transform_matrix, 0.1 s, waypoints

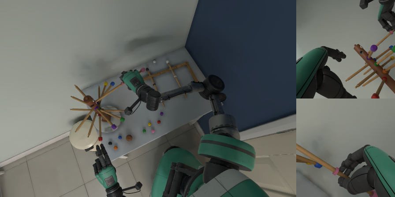R 537 -378 323, 42 -27 -87, 73 -47 50, 7, tips 15 35 124, 24 58 125, 7 57 125, -10 41 61, -20 39 55. L 516 -38 270, 71 -60 -37, -17 37 -92, 96, tips 15 12 123, 23 -106 124, 6 -106 125, -10 -40 66, -22 -39 60. Base. Camera 309 -76 1079, 12 -32 -94, -94 -33 -1
right matrix: 0.539 0.731 0.419 0.537 0.842 -0.465 -0.272 -0.378 -0.004 0.499 -0.866 0.323; gripper: 0.007; thumb: 0.015 0.035 0.124; index: 0.024 0.058 0.125; middle: 0.007 0.057 0.125; ring: -0.010 0.041 0.061; little: -0.020 0.039 0.055
left matrix: -0.689 -0.166 0.706 0.516 -0.708 0.366 -0.604 -0.038 -0.158 -0.916 -0.370 0.270; gripper: 0.096; thumb: 0.015 0.012 0.123; index: 0.023 -0.106 0.124; middle: 0.006 -0.106 0.125; ring: -0.010 -0.040 0.066; little: -0.022 -0.039 0.060
base: 0.000 0.000 0.000

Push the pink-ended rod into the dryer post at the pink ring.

right matrix: 0.529 0.734 0.426 0.559 0.849 -0.461 -0.261 -0.347 0.005 0.499 -0.867 0.323; gripper: 0.000; thumb: 0.015 0.039 0.123; index: 0.023 0.056 0.125; middle: 0.006 0.055 0.124
left matrix: -0.689 -0.167 0.706 0.516 -0.708 0.366 -0.604 -0.038 -0.158 -0.916 -0.370 0.270; middle: 0.005 -0.106 0.125; ring: -0.010 -0.039 0.067; little: -0.021 -0.038 0.060
base: 0.000 0.000 0.001
